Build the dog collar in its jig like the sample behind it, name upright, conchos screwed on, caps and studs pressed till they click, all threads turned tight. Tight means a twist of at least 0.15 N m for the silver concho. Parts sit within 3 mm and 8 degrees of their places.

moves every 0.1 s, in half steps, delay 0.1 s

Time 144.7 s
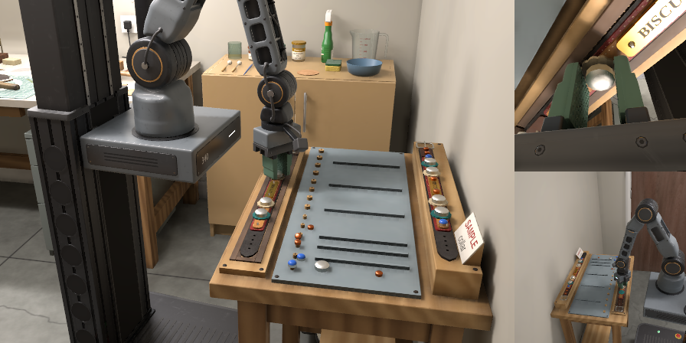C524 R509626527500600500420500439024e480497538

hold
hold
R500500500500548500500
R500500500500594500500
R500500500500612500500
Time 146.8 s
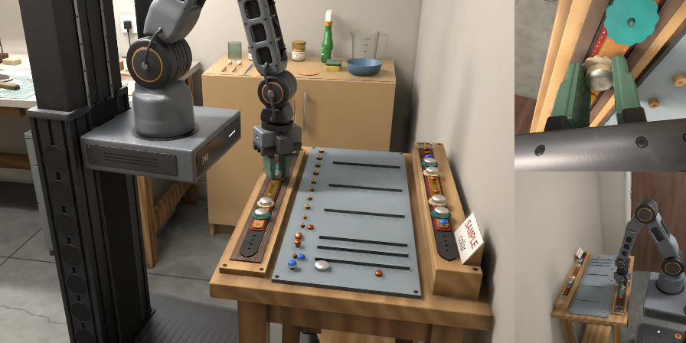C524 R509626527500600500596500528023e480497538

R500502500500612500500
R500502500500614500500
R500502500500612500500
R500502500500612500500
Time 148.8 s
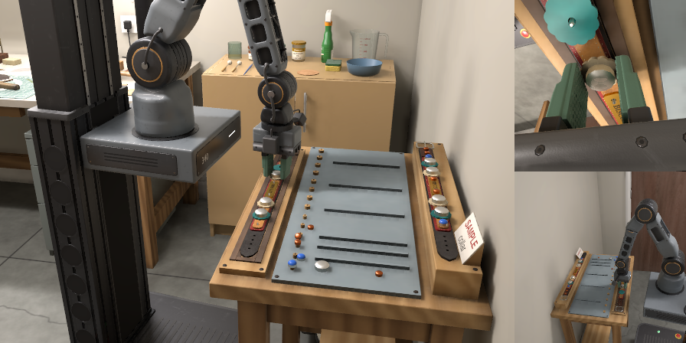C524 R509626527500600500596500471029e480497538

R500500500500388500500
R500500500500388500500
R500500498500388500500
R500500498500388500500
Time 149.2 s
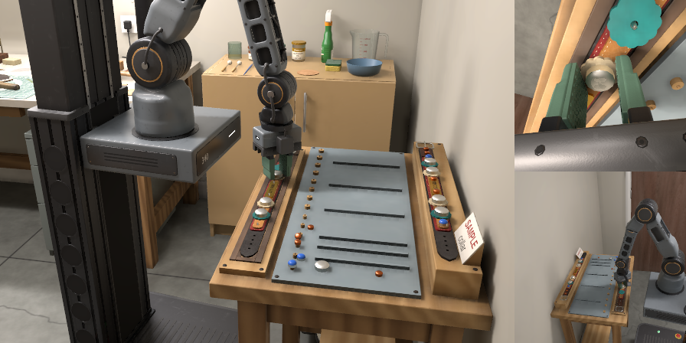C524 R509626527500600500585500552029e480497538

R500500500500390500500
R500500500500388500500
R500500500500388500500
R500500500500388500500
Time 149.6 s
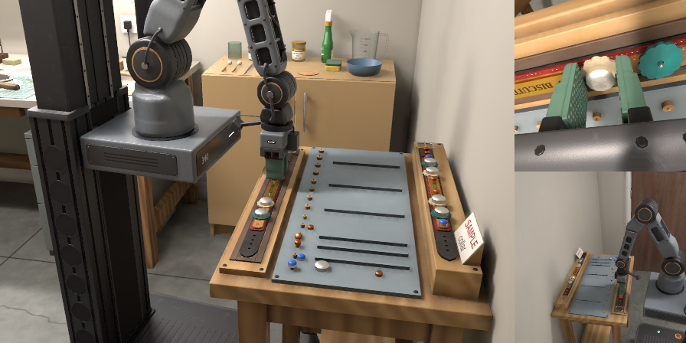C524 R509626527501600500528500596029e480497538

R500500500498388500500
R500500500498388500500
R500500500500388500500
R500500500500388500500
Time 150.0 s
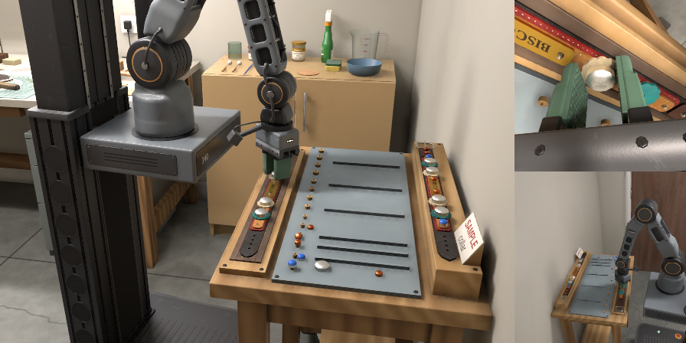C524 R509626527501600499446501584029e480497538

R500500500500390500500
R500500500500388500500
R500500500500388500500
R500500500498388500500
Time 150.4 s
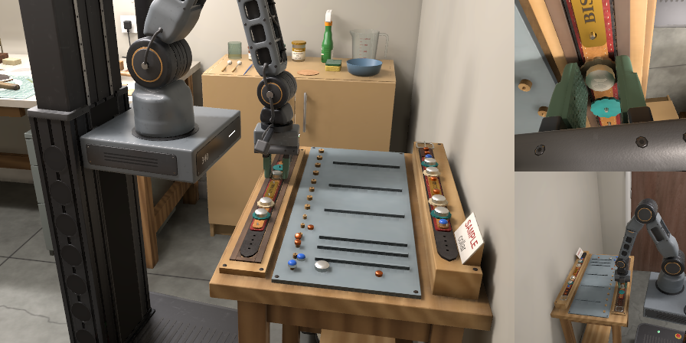C524 R509626527501600500401501516029e480497538

R500500500498396500485
R500500500500434500500
hold
hold
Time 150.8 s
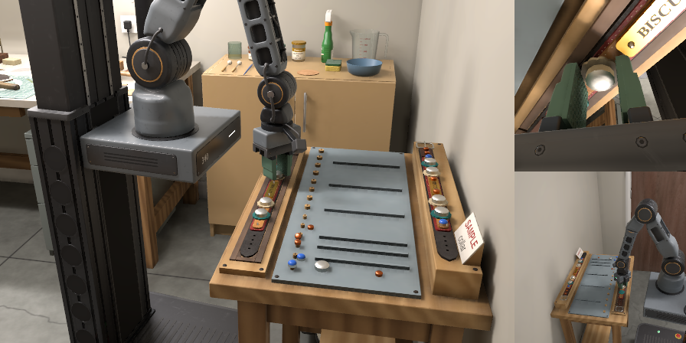C524 R509626527501600500420500440029e480497538

R500500500500500500500
hold
hold
hold
R500500500500542500500
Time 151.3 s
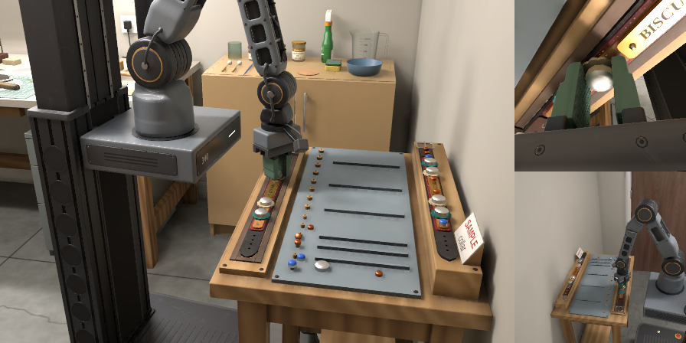C524 R509626527501600500421500439023e480498538

R500500500500584500500
R500500500500600500500
R500500500500600500500
R500500500500600500500
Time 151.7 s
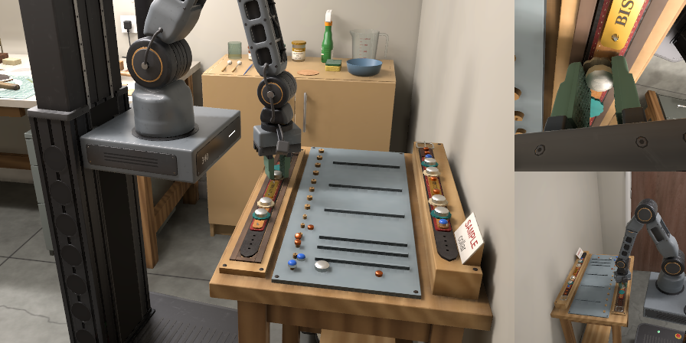C524 R509626527500600500401500484023e480498538

R500500500500600500500
R500500500500600500500
R500500500500600500500
R500500500500600500500
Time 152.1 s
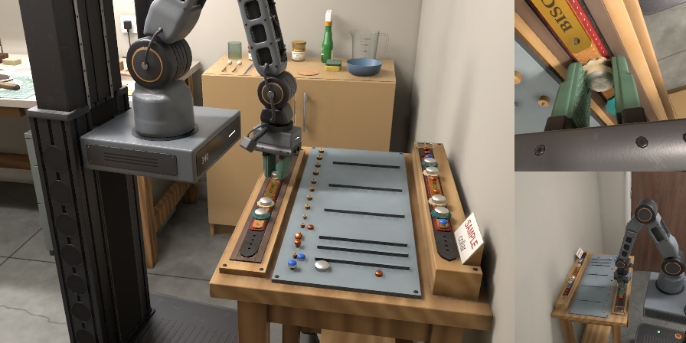C524 R509626527500600499417500556023e480498538

R500500500500600500500
R500500500500602500500
R500500500500600498500
R500500500500600498500
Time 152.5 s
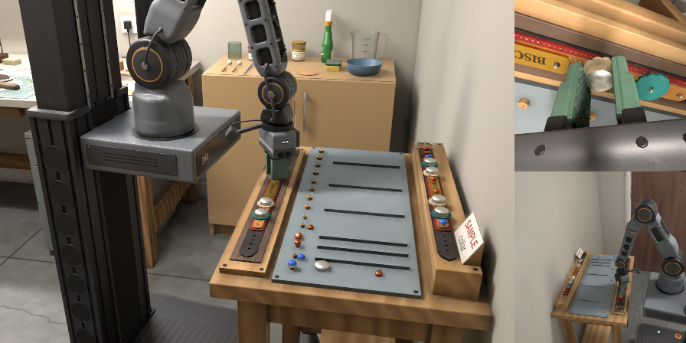C524 R509626527500600500470500595023e480498538

R500500500500600500500
R500500500500600500500
R500500500500600500500
R500500500500600500500
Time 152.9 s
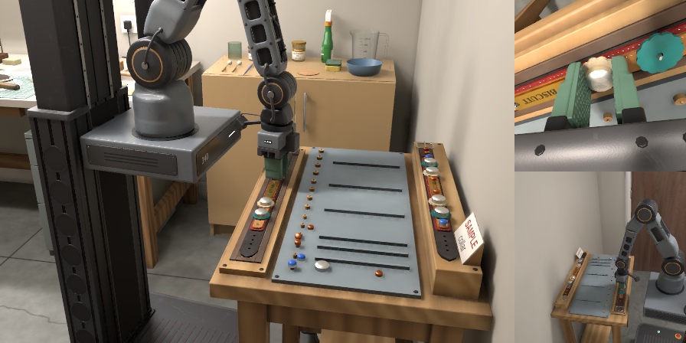C524 R509626527500600500552500585023e480498538

R500500500500600500500
R500500500500600500500
R500500500500600500500
R500500500500600500500
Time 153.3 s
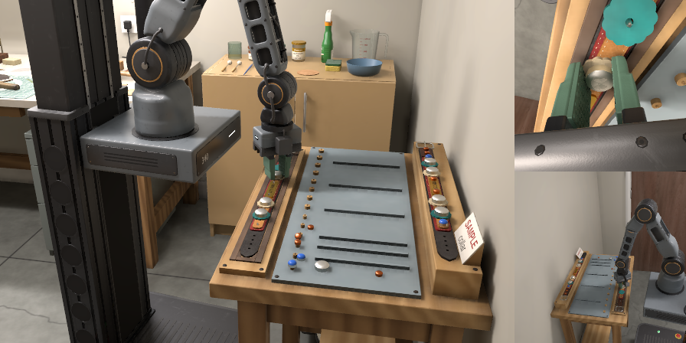C524 R509627527500600500596500526023e480498538

R500500500500598500500
R500500500500588500500
R500500500500576500500
R500500500500570500500
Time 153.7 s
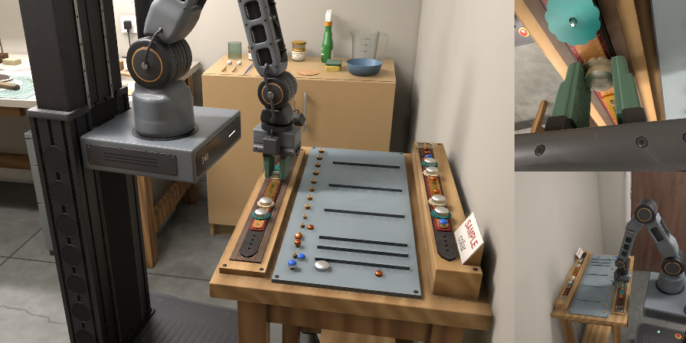C524 R509627527500600500590500456023e480498538

R500500500500564500500
R500500500500542500500
hold
hold
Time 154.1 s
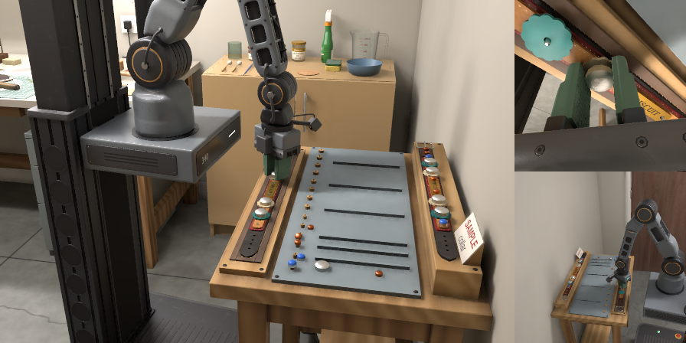C524 R509627527500600500564500423023e480498538

hold
R500500500500502500510
R500500500500502500507
hold
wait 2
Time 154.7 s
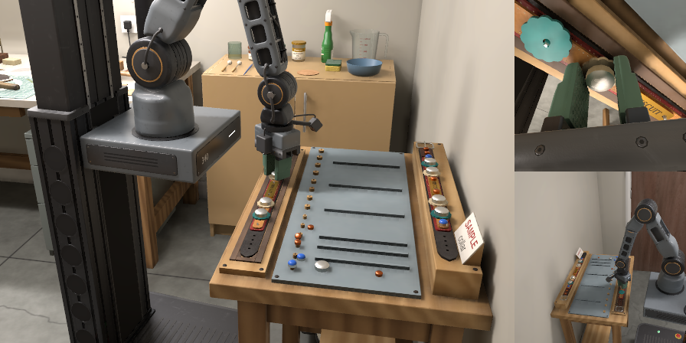C524 R509627527500600500563500422030e480498538

hold
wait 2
R500488500
R501476494500498500507
R505472469500494500500
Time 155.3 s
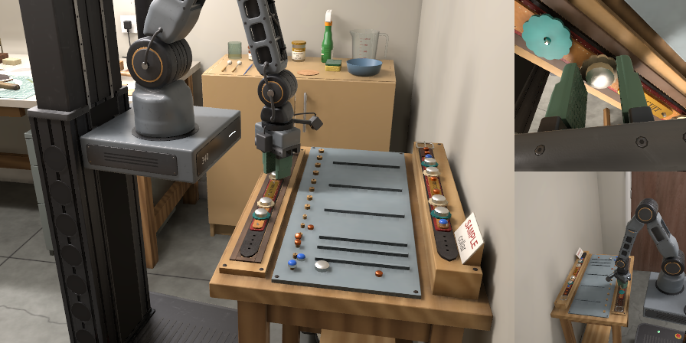C524 R509626527500600500562500422030e479497538

R511478440500488500500
R514488417500484500500
R516496405500482500500
R517500400498480500500
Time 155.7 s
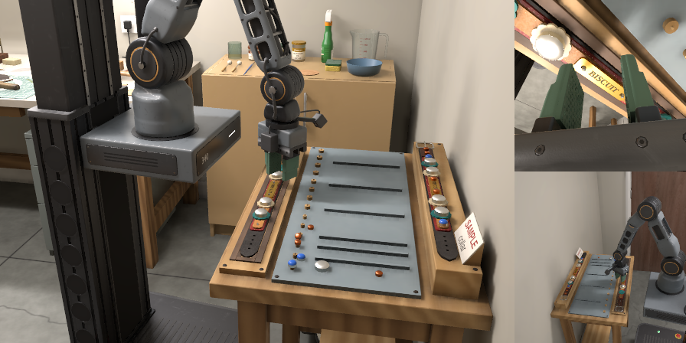C524 R511621513500600500570500428037e476496534

R517502400498480500500
R517500400500480500500
R519500398500480500500
R519500400498480500500
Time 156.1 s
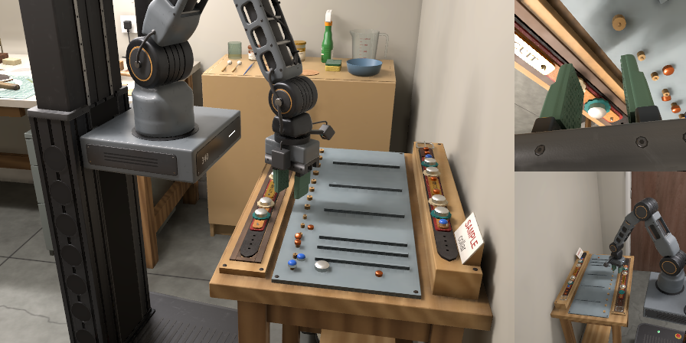C524 R515621491500600500580500440037e478501524

R519500402498480500500
R517500400498480500500
R517502400500480500500
R517502402500480500500
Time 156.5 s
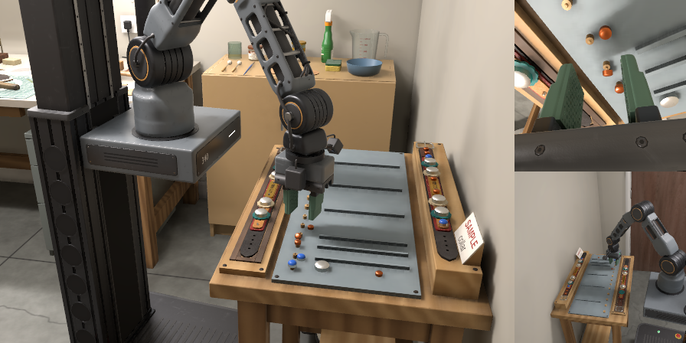C524 R519621469500600500588500452037e480508513

R519500402498480500500
R518502408498480500500
R515504417500480498500
R511514440500482498500
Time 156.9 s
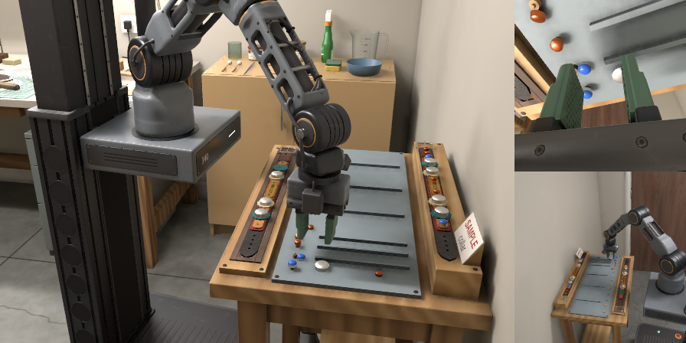C524 R523621448500600500594500467037e482518502

R506522463498486500500
R503516483498492500500
hold
hold
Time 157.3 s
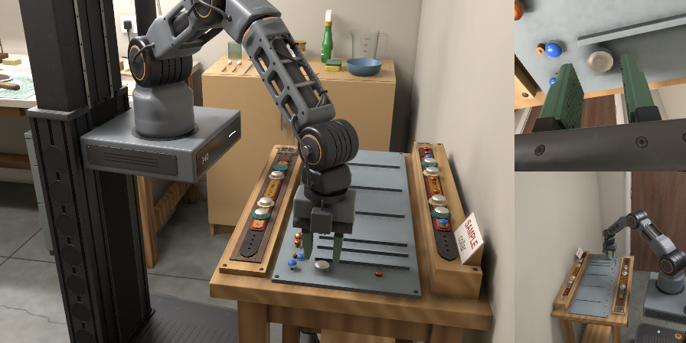C524 R524624441500600500597500475037e483526497

hold
R500514500
R498528500
R498528500
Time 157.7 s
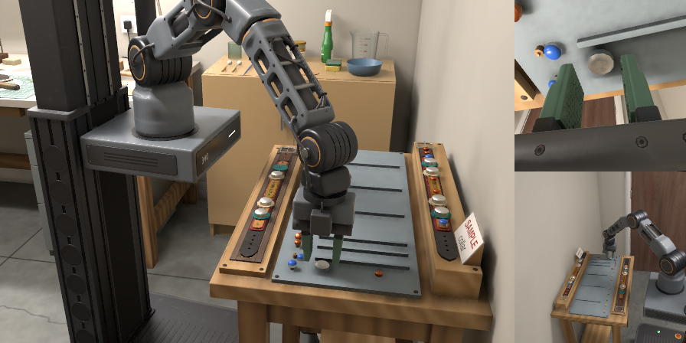C524 R524626441500600500597500475037e484526497

R500520500
R500512502
R500506500
R500502500
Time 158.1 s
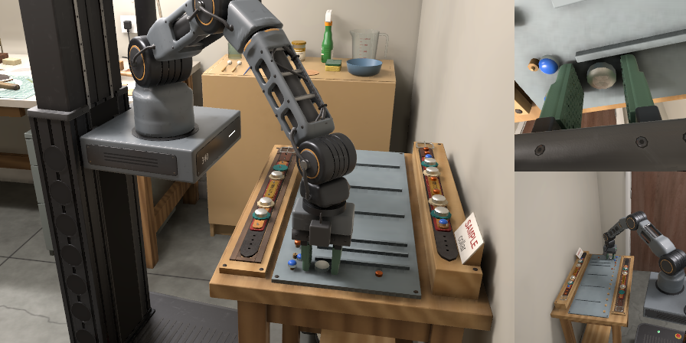C524 R524630441500600500597500475037e484529496

hold
R500500500500502500477
hold
hold
hold
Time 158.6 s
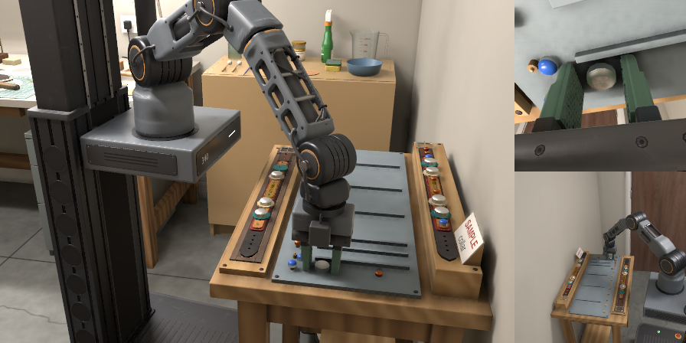C524 R524630441500600499597500474037e484529496

hold
hold
hold
hold
R500490500
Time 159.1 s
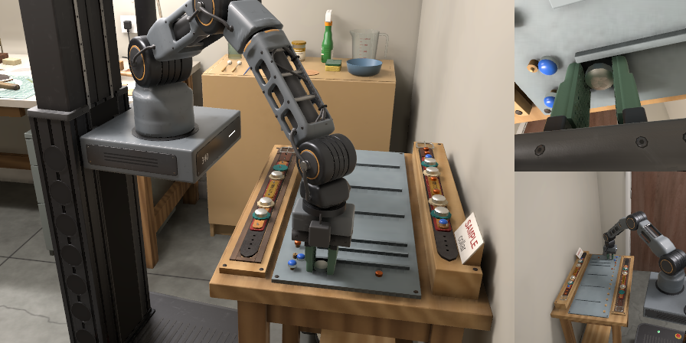C524 R524630441500600500597500474024e484529496

R501478504500494500500
R497460523500470500500
R495452545500442500500
R491466572500418500500
